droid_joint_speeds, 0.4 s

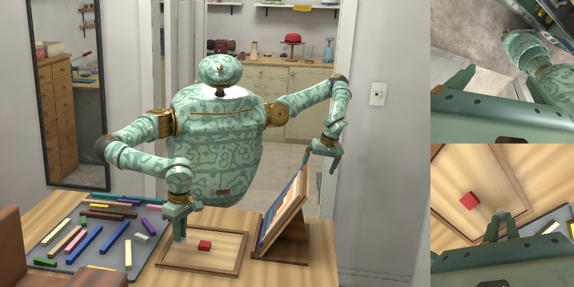R joints 100 48 -91 90 124 -107 39, 545 -276 76, 0 1 -100, 62 -78 -1, 16. L joints 30 112 -27 138 142 -91 47, 259 361 111, -22 -15 -96, -21 -96 19, 110. Torso joints 276. Base. Camera 1736 -571 806, -89 30 -33, 31 95 2

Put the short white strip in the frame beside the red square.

[-0.10, -0.32, 0.09, -0.10, -0.05, -0.02, -0.45, 0.91, 0.00, 0.00, 0.00, 0.00, 0.00, 0.00, 0.00, 0.00, 0.000, 0.000, 0.000, 0.000]
